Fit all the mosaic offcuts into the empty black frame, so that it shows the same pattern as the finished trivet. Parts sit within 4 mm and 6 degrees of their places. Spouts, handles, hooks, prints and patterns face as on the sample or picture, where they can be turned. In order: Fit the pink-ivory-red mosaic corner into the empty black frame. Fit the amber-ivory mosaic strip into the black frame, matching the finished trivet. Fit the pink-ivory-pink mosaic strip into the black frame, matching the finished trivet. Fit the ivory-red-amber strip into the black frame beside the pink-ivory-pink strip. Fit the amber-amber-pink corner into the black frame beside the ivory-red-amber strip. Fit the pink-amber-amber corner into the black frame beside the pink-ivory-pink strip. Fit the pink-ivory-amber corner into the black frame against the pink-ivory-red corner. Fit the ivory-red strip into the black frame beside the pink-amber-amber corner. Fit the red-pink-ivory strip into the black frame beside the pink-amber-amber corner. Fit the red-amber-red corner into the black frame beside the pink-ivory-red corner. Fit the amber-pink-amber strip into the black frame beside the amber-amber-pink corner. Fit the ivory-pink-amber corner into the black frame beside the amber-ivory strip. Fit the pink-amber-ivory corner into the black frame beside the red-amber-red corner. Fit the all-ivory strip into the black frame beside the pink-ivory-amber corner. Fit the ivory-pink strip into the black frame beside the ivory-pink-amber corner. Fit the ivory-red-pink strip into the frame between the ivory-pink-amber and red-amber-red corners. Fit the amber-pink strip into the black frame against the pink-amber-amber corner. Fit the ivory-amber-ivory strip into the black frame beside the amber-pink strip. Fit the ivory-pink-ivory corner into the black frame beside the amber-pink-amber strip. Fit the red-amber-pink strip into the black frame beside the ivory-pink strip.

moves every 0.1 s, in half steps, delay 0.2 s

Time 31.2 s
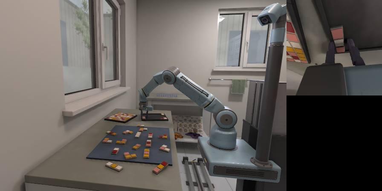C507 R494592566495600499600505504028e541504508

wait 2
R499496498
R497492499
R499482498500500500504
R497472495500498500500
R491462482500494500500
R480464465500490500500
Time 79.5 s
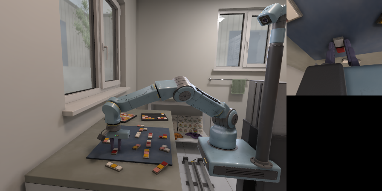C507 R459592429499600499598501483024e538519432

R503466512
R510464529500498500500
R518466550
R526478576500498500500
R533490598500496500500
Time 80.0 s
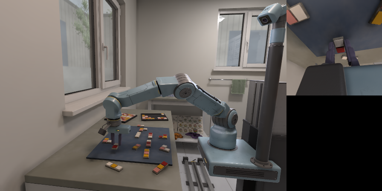C507 R460586432498600499599501483024e540515434

R537498607501496497500
R537498612501496497500
R538500614500496500500
R538500614500494500500
R538500614
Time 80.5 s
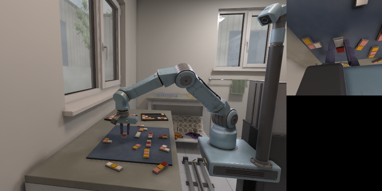C507 R468583458499600499599501486024e544502445

R538500614502496499500
R539498611500496500500
R538498614500496500500
R537500615500496500500e498488556
R537500612500494500500e498492556
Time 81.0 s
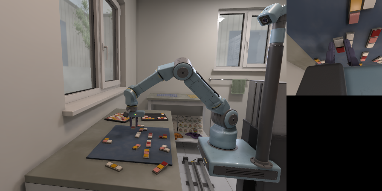C507 R478583489499600500600501491024e546494460

R537500612
R538500614502496499500
R537500612502496499500
R536500610500496500500
R538500614500496500500
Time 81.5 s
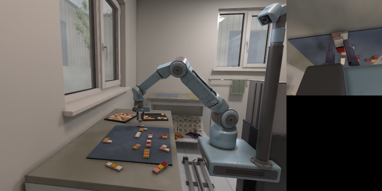C507 R488583521499600500600501495024e545492477

R539500615500496500500
R538500616500496500500
R536500613500496500500
R536500606500496500500
R535500601500496500500
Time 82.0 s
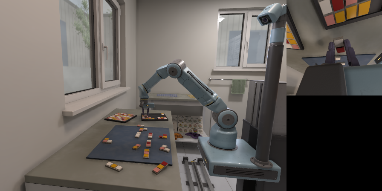C507 R498583552499600500600501499024e546494497

R529504584501496502500
R520510563
R512518537
R505526518
R502524506
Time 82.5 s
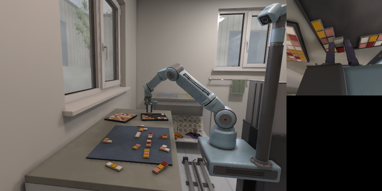C507 R506584577499600500600501503024e547500514

R501516502
hold
R499502498
hold
hold
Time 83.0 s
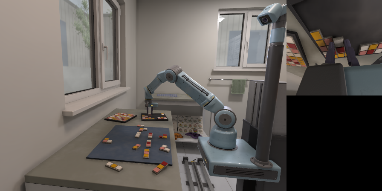C507 R507589579499600500600501503024e546502517

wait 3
R500502500
R500504500499500498500
R500506500
R501508502500502500500
R501508502
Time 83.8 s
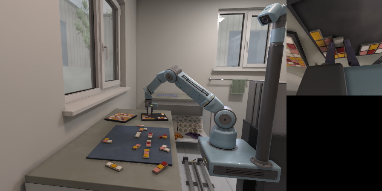C507 R507589579499600500600501503024e546503517

R500508500
R499508498
R499508498
R496506498
R495502496
